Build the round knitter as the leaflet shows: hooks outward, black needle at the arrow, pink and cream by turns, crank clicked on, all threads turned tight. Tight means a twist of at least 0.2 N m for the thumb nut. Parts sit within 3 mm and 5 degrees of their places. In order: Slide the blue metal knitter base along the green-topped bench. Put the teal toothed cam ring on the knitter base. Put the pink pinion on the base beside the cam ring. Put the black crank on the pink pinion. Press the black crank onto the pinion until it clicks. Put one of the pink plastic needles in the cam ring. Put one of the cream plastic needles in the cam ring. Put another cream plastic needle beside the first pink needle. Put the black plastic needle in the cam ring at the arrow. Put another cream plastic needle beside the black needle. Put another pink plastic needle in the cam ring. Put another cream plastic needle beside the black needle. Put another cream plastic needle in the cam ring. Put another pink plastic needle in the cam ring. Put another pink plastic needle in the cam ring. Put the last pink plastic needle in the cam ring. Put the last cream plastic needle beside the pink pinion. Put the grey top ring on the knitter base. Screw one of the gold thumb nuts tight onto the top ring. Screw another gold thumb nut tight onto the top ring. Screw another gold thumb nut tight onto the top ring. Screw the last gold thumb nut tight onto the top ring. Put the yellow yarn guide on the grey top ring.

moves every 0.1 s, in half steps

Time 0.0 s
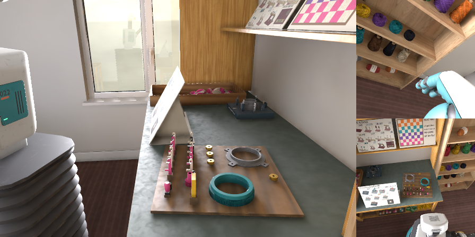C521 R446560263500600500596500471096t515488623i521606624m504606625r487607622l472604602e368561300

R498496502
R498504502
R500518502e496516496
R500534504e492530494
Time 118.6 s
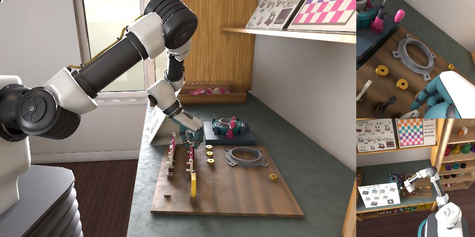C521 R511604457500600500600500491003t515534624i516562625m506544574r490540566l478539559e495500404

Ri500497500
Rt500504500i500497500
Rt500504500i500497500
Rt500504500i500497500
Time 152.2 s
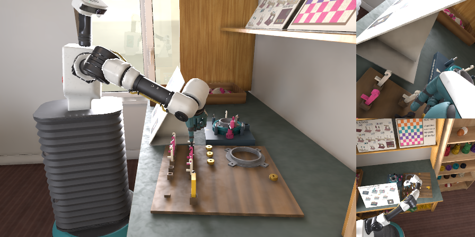C521 R512601468500600500509500600004t515533625i515561625m506544574r490540566l478539560e439532458

Ri500495500
Rt500505500i500495500
Rt500505500i500495500
Rt500505500i501495500
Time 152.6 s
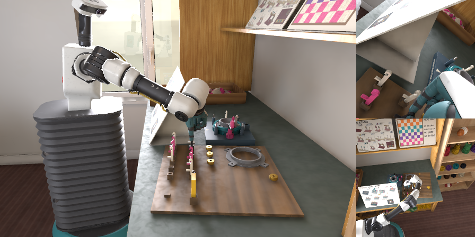C521 R512601468500600500509500600000t515538625i516556626m506544574r490540566l478539560e439532458

Rt500501500i500497500
Rt501505498i501494498m500500499r500500499l501500499
Rt501509496i502490496m500500497r500500497l501500497
Rt501512495i502489495
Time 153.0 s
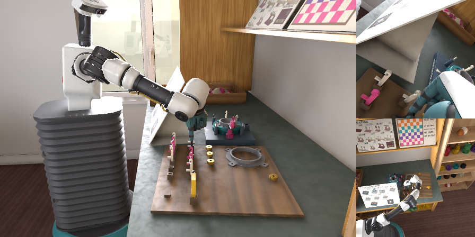C521 R512601468500600500509500600000t515539624i517554625m506544572r490540564l479539558e439532458

Rm500500497r500500497l501500497
Rt501512496m500500497r500500497l501501497
R497492502i502489496m500500497
R497488502m500500497r500500497l500500498
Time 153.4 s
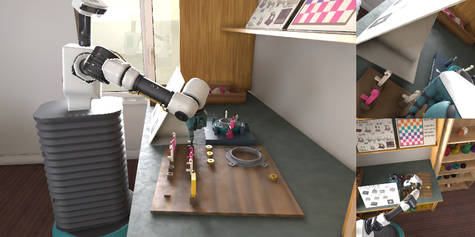C521 R512601468500600500509500600000t515540624i516554625m506544569r490540561l479540555e439532458

R497482502m500500497r500501497l500500498
R497478502
R497472502t502511496m500500497r500501497l500501498
R497466502
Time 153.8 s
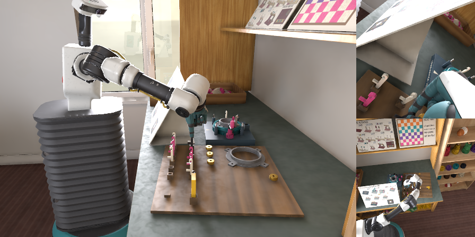C521 R512597468500600500509500600000t515540624i517555625m507544565r490541558l479540552e439531458

R497450502m500500497r500501498
R494430502
R496404505m500501498r499501499l500501499
R498382508
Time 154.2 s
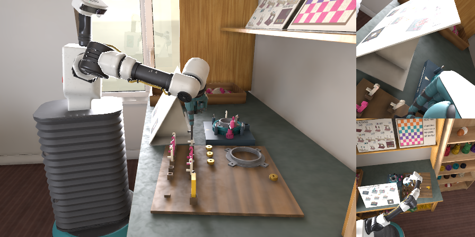C521 R512586468500600500509500600000t515540624i517555625m507544563r490542556l478541551e437528458

R516392531
R537428567503502501500
R558466598503502501500
R567488612503502501500
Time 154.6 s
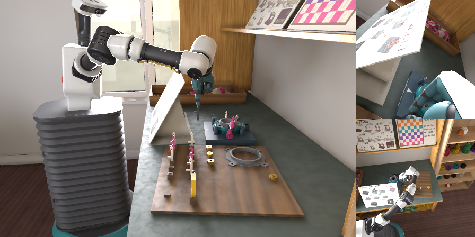C521 R520570481500600501510499599000t515540624i517555625m507545563r490542556l478541551e443517464

R572496615503502498500
R571500614503504498500
R570500612503504498500
R570500612503504498500
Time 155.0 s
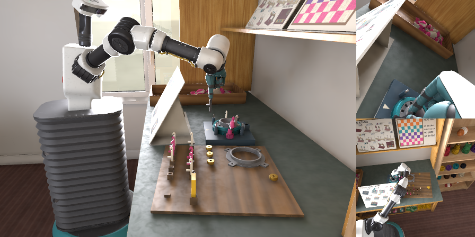C521 R534570503499600502512498599000t515540624i517555625m507545563r490542556l478541551e456510479

R561520599503502498500
R542556570503502498500
R523580538
R506576513
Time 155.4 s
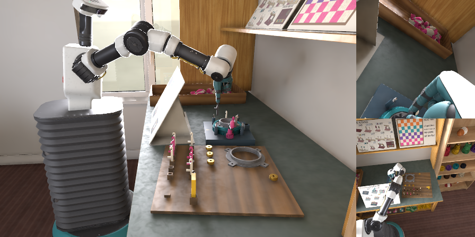C521 R543581515500600504513496599000t515540624i517555625m507545563r490542556l478541551e466513490

R499554503
hold
R497504502
hold
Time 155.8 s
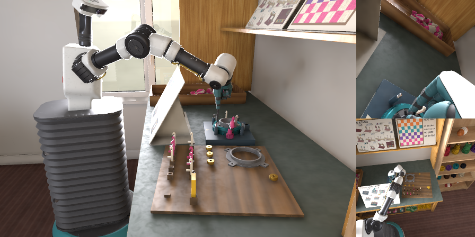C521 R543586515500600504513496599000t515540624i517555625m507545563r490542556l478541551e467516490

hold
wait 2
Rt503511497r500501500
R498496501
hold
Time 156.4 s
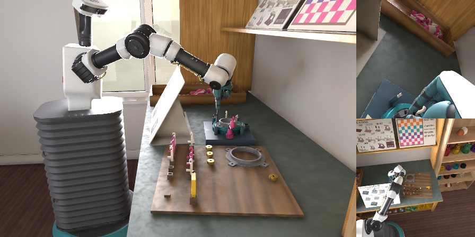C521 R543587515500600504513496599000t516540624i517555625m507545563r490543556l478541551e467516490

hold
hold
R497500502501498497500
R498504501500494493500
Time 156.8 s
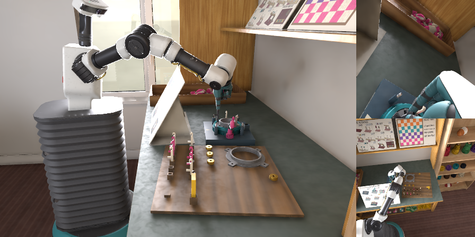C521 R543587515501600504512495599000t516540624i517555625m507545563r490543556l478541551e467516490

R498506501499492491500
R498508501
R497508502501496497500
R497510502
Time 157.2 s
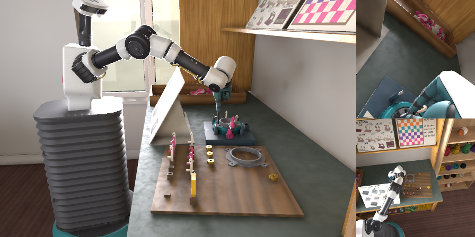C521 R543589515505600504508495600000t516540624i517555625m507545563r490543556l478541551e467516490

R497508502
R497508502
R497508502
R497508502
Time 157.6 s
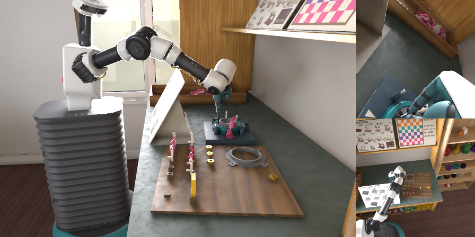C521 R543592515505600505508495600000t516540624i517555625m507545563r490543556l478541551e468517490

R497508502
R497510502
R497510499
R497508499
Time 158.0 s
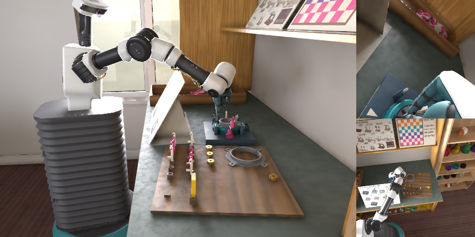C521 R543594515505600505508495600000t516540624i517555625m507545563r490543556l478541551e468519490

R498508501
R497508502
R497506502
hold
hold
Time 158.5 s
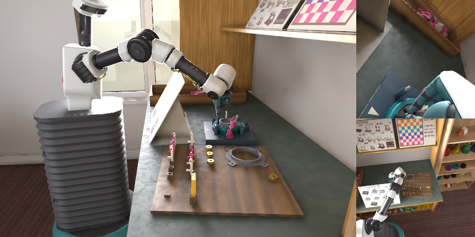C521 R543596515505600505508495600000t516540624i517555625m507545563r490543556l478541551e469519490

R497496502
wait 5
Rt501507498i501493498
Rt500501500i500499500
Rt500498500i500502500
Rt500496500i500504500
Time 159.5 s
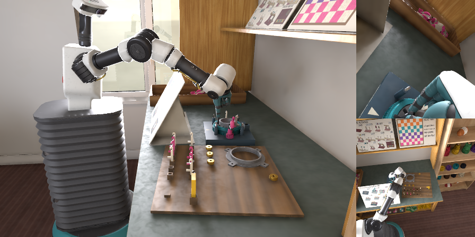C521 R543596515505600505508495600000t515539625i516556626m507545562r490543556l478541551e469519490

Rt500496500i499504500
hold
Rt500497500m500499505r500499502l500500503
Rm500499504r500498506l500499503
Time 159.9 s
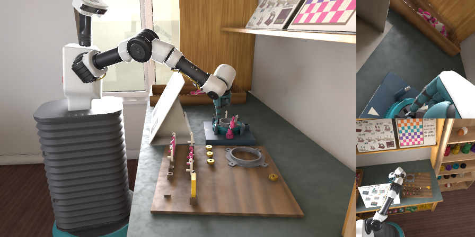C521 R543596515505600505508495600002t515535625i516560626m507545563r490543556l478541551e469519490

Rm500499508r500499504l501498506
Rm500500505l500499503
Rr500500502l500500502
Rm500500502l500500502
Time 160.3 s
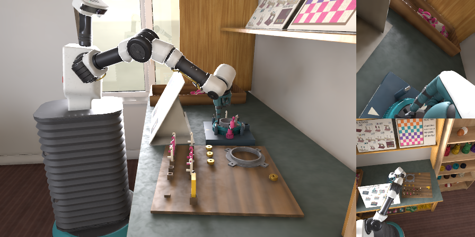C521 R543596515505600505508495600003t515533625i516560626m507544571r490541561l478540556e469519490

Rm500500502r500500502
Rr500500502
Rm499500502r500500502l501500502
Rt500498500i500503500r500500502
R497484502t500497500
R496470501m500500501r500499501
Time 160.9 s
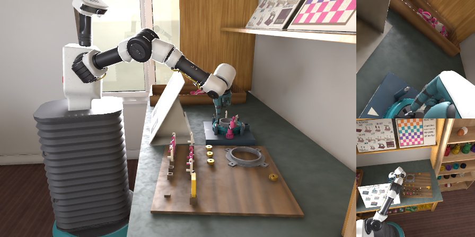C521 R543595515505600505508495600006t515531625i516562626m506544574r490541565l479540559e469519490

R485450481498500501500r500499501
R471438457
R451448430497502502500
R431472411
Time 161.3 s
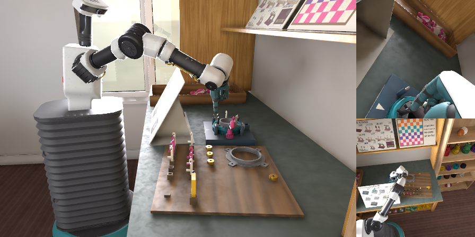C521 R539586508504600503508496600007t515531625i516563626m506544575r490540566l479540559e463515484

R417492401496500505500
R413498402496500505500
R412500407496500505500
R410504411496500505500
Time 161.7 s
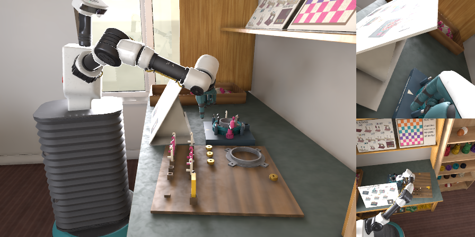C521 R521586487502600501509498600007t515531625i516563626m506544575r490540566l479540559e447519467

R426532432
R448564458
R475576483498500504500
R489564495
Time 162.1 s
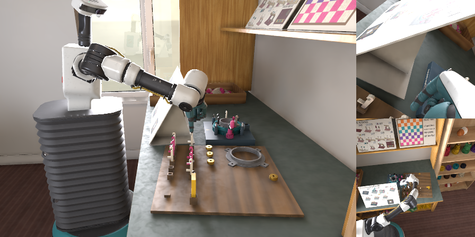C521 R512597479500600500509500600007t515531625i516563626m506544575r490540566l479540559e438529458

R496536501
hold
R496498501
hold
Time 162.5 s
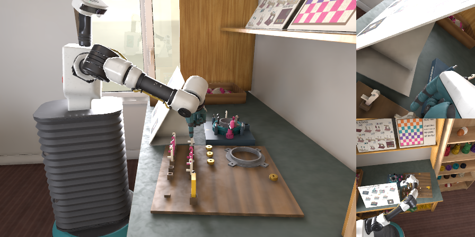C521 R512601478500600500509500600007t515531625i516563626m506544575r490540566l479540559e439530458

hold
Rt500506500i501494500
hold
R497496502t500506500i501493500
Rt500505500i500493500
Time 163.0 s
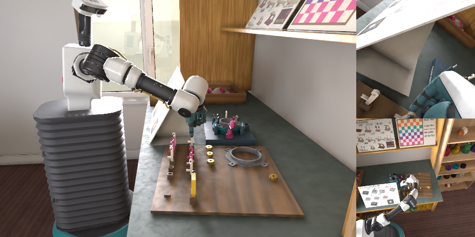C521 R512601478500600500509500600000t515536625i517557626m506544574r490540566l479540559e439530458

Rt500505500i500494500
Rt500502499i500496499
Rt500505498i501494498m500500499
Rt501510496i502491496m500500497r500500497l500500498
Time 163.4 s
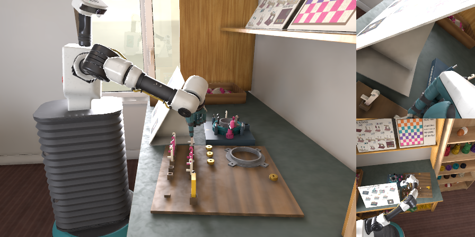C521 R512601479500600500509500600000t515536625i517552626m506544574r490540566l479540559e439530458

Rt502515495i502491496
Ri501492497m500500497r500500497l501500497
Rt501514496m500500497r500500497
Ri501493497m500500497l501501498
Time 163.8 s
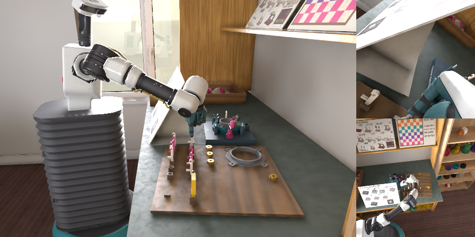C521 R512601479500600500509500600000t515536625i517550625m506544570r490540562l479540557e439530458

Ri501493497m500500497r500500497l500500498
hold
Rt502514495i501493497m500500497r500501497l500500498
hold
R497492502m500500497r500501498l500501498
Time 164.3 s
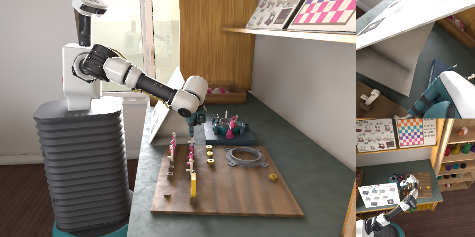C521 R512601479500600500509500600000t515536625i517551625m506544566r490541558l479540554e439530458

R497488502
R497480502m500501498r500501498l500501498
R497474502
R497470502
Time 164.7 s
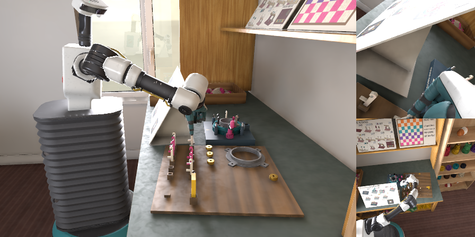C521 R512598479500600500509500600000t515536625i517550625m506545564r490542556l478541551e438530458

R496464501m500500499r499502499
R496452501
R497436502
R497418502
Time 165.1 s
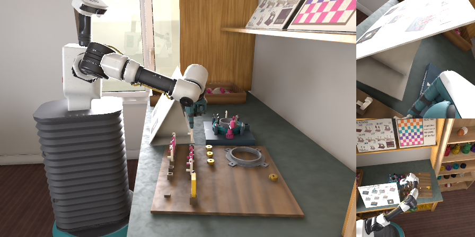C521 R512592478500600500509500600000t515536625i517550625m506545563r490543556l478541551e437528458

R498404504
R512406518500504500500
R534424540500508500500
R554454560502514499500
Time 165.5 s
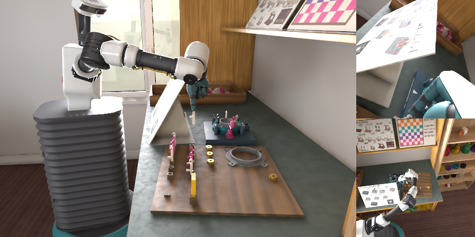C521 R515574481500600500512500599000t515536625i517550625m506545563r489543556l478541551e438519461

R568480570503516501500
R568496570503518501500
R564498563502516499500
R540498543
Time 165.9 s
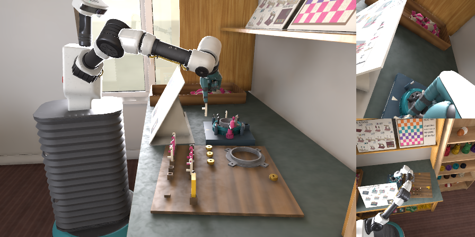C521 R527571493499600501521499598000t515536625i517550625m506545563r489543556l478541551e449512472

hold
R501498504502502499500t503515495i501494497
R496496501502502499500
hold
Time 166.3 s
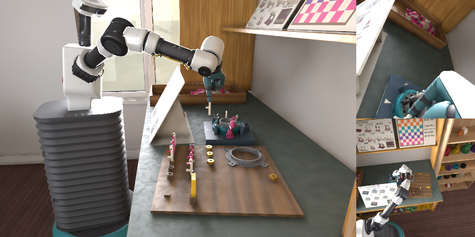C521 R531571497500600502524498597000t515536625i517551625m506545563r489543556l478541551e451511474

hold
hold
B499498502
B497495505
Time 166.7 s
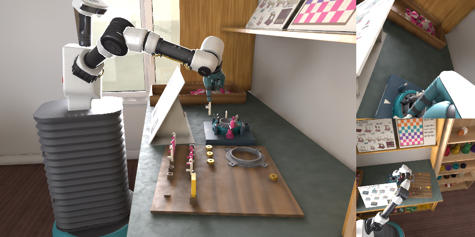C521 R531571497500600502524498597000t515536625i517551625m506545563r489543556l478541551e451511473

B494491508
B492488511
B490486514
B488483517
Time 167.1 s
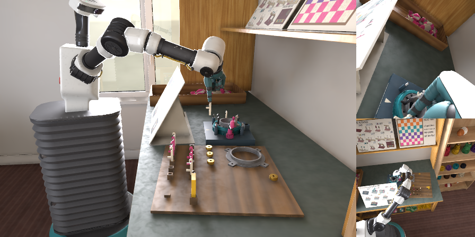C521 R532572496500600502521498598000t515536625i517551625m506545563r489543556l478541551e452511470

B486480519
B485477522
B483474525
B481471527
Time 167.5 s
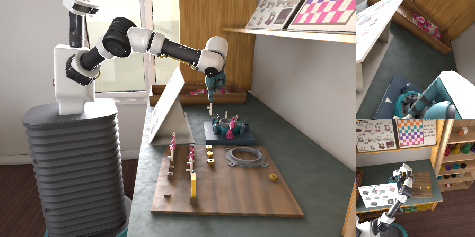C521 R532572496500600502514498599000t515536625i517551625m506545563r489543556l478541551e454511465

B479469529
B478467531
B478465533
B477463535
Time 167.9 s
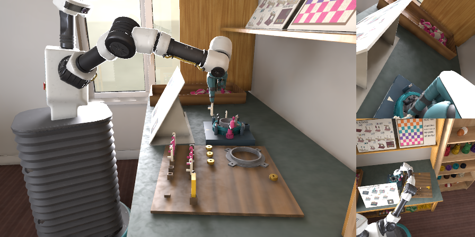C521 R533571494500600502506498600000t515536625i517551625m506545563r489543556l478541551e458511456

B475462536
B474460538
B474459539
B473458540
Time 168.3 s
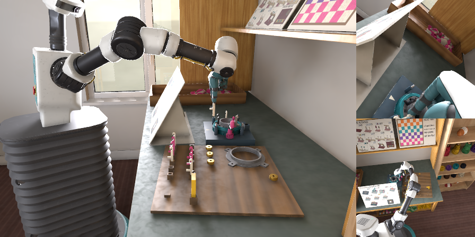C521 R535571493500600502494498600000t515536625i517551625m506545563r489543556l478541551e464511447

Ri501495498 B472457541
B472456541
B472456541
B472456542
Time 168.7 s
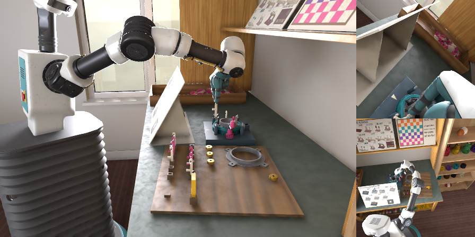C521 R537572491499600502482498598000t515536625i517551625m506545563r489543556l478541551e472511438

B472457541
B473458540
B472457540
B473458540
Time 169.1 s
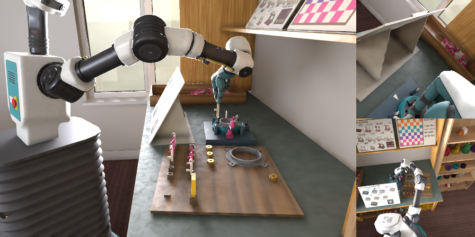C521 R539572490499600502471498596000t515536625i517551625m506545563r489543556l478541551e481511430

B474460538
B475461537
B476462536
B477464534
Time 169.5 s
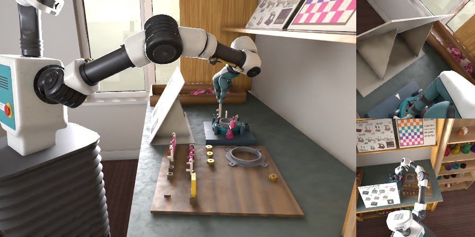C521 R540571490499600502461498592000t515536625i517551625m506545563r489543556l478541551e489511423

B478466532
B479469529
B481471528
B483474525
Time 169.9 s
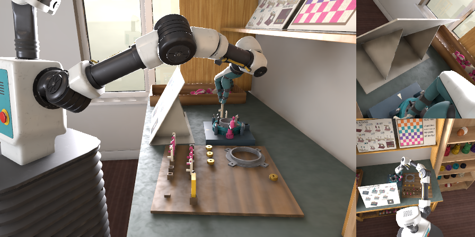C521 R542571489499600502454498589000t515536625i517551625m506545563r489543556l478541551e497511418

B484476523
B486479520
B488482518
B490485515
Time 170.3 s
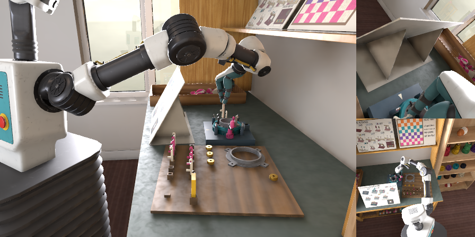C521 R543572489499600502449498586000t515536625i517551625m506545563r489543556l478541551e502511416

B492488511
B494491508
B496494506
hold
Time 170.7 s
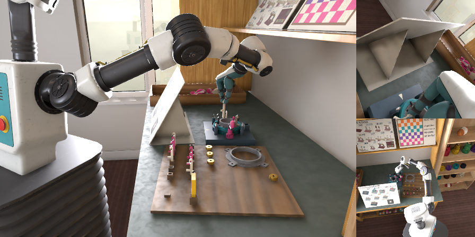C521 R544572489499600501447498585000t515536625i517551625m506545563r489543556l478541551e505511414

hold
hold
R496496526500506500500
R498496555502514500500
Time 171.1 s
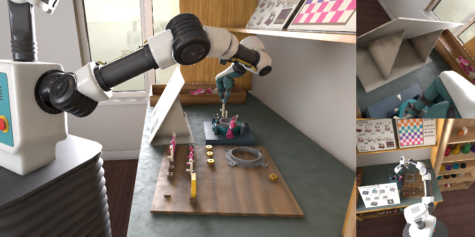C521 R543571491499600502449498586000t515536625i517551625m506545563r489543556l478541551e505511415

R497500587502520500500
R496508600504522501500
R496536583504518501500
R499564551502514500500
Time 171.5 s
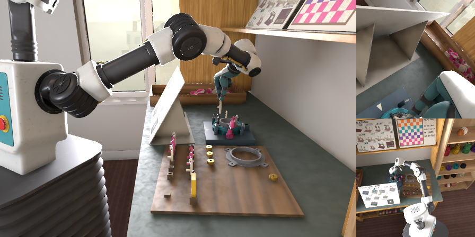C521 R543576509498600503460496592000t515536625i517551625m506545563r489543556l478541551e503510429

R498574518
R499558504
R496530499502500498500
R496510499
